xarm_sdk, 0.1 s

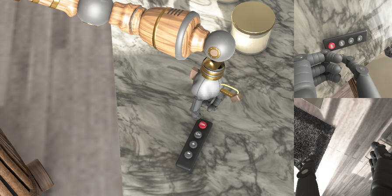R 661 -452 216, 0 0 -100, 0 100 0, 126, tips 0 -75 145, 23 74 147, 0 74 147, -23 74 147. L 538 599 96, 7 -29 -96, 23 -93 29, 0, tips 0 0 145, 23 -11 109, 0 -12 108, -23 -11 109. Camera 1065 98 1232, -48 31 -82, 59 81 -4
right.set_servo_cartesian([660.6, -452.1, 215.9, -180.0, 0.0, -180.0])
right.set_gripper_position(850)
right.move_thumb(0.0, -75.3, 145.1)
right.move_index(23.0, 73.6, 146.7)
right.move_middle(0.0, 73.6, 146.7)
right.move_ring(-23.0, 73.6, 146.7)
left.set_servo_cartesian([538.4, 598.7, 96.4, 163.0, 0.2, 13.7])
left.set_gripper_position(0)
left.move_thumb(0.0, -0.1, 145.2)
left.move_index(23.0, -11.0, 108.6)
left.move_middle(0.0, -11.5, 108.0)
left.move_ring(-23.0, -11.0, 108.6)

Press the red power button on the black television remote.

right.set_servo_cartesian([660.7, -452.1, 215.8, -180.0, 0.0, -180.0])
left.set_servo_cartesian([545.9, 607.6, 72.8, 162.1, 0.1, 14.8])
left.move_thumb(0.0, 0.2, 144.8)
left.move_index(23.0, -11.1, 108.8)
left.move_middle(0.0, -12.3, 108.6)
left.move_ring(-23.0, -11.1, 108.8)
